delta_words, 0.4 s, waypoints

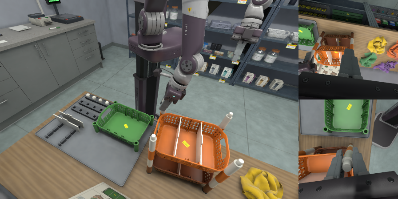R 81 416 412, -30 95 6, 21 0 98, 22. L 394 253 558, -17 93 -32, 89 0 -45, 0. Base. Camera 680, 3 68 73, 100 -5 0

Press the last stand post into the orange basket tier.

R up 2 tipaway 0 open 16 L right 0 tipaway 0 B500500500
